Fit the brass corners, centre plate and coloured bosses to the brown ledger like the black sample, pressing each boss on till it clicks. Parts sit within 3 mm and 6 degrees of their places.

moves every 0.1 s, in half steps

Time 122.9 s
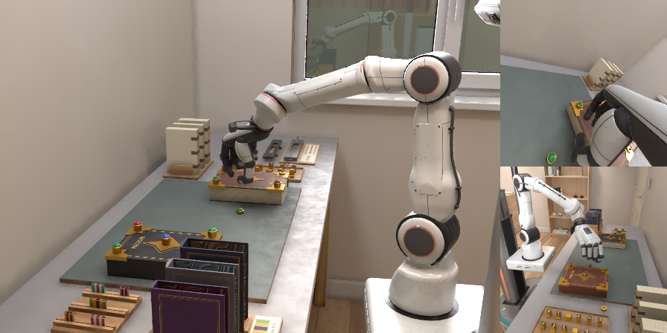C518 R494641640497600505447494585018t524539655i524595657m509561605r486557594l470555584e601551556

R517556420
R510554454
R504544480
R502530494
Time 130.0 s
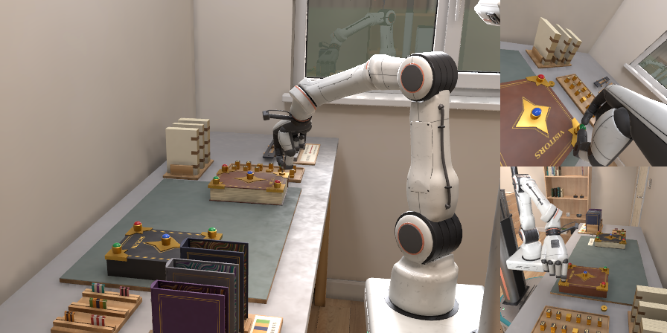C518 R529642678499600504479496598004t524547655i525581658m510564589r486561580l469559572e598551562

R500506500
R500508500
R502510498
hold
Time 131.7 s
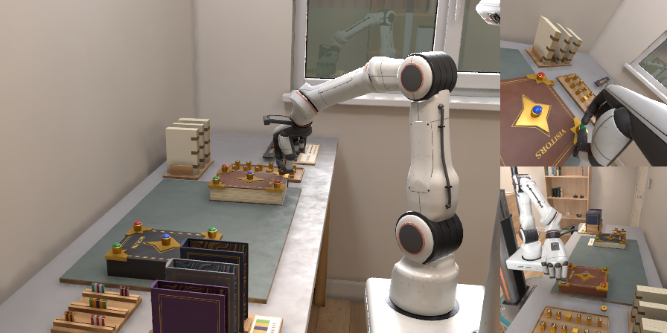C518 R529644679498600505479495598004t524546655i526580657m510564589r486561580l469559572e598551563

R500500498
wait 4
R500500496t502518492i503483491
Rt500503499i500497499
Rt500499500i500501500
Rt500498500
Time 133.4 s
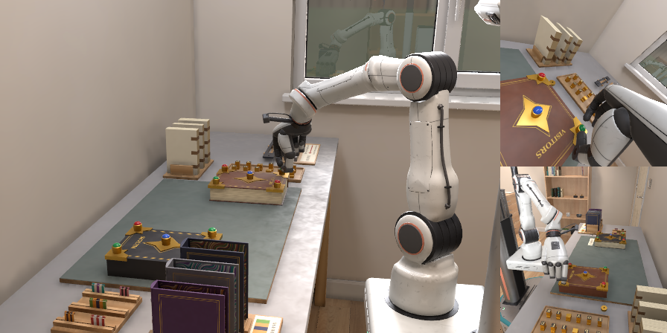C518 R529643678499600504479495598014t524541655i524592657m509561603r486557590l469556581e598551562

R504434496m500500503r500500503l500500502
R506414488r500500503l500500502
R514404474l500500502
R522420462
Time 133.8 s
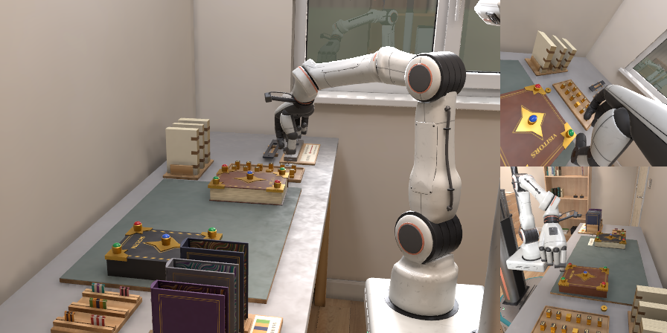C518 R530626676499600505479495598019t524538655i524596657m509561605r486557594l469556583e602551557

R526452456l501499501
R522484460
R514496474
R508500488
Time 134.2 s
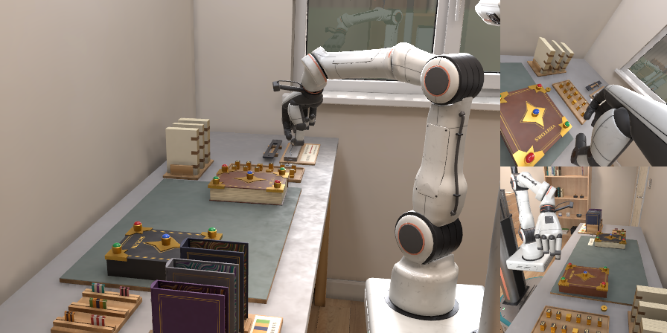C518 R535619668499600505479495598019t524538655i524596657m509561605r486557594l470555584e607551549

hold
hold
hold
hold
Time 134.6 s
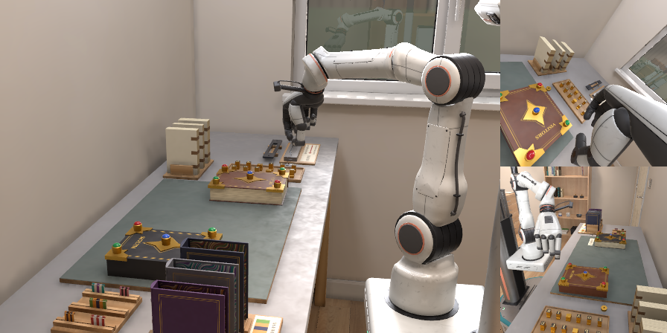C518 R535619668499600505479495598019t524538655i524596657m509561605r486557594l470555584e607551549

hold
hold
hold
hold
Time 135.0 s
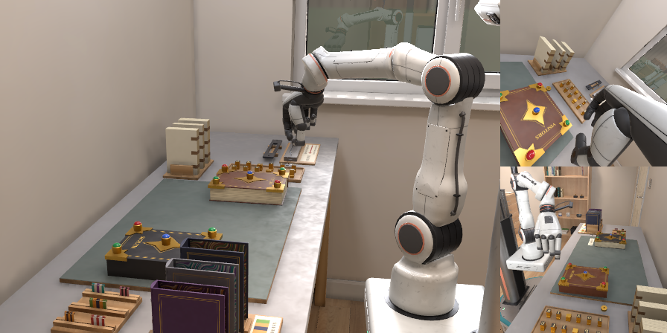C518 R535619668499600505479495598019t524538655i524596657m509561605r486557594l470555584e607551549

hold
hold
hold
hold
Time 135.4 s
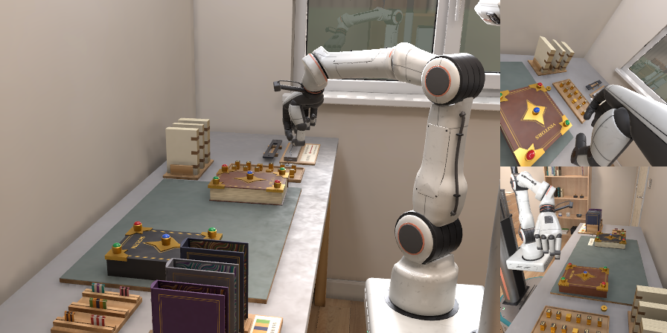C518 R535619668499600505479495598019t524538655i524596657m509561605r486557594l470555584e607551549

done
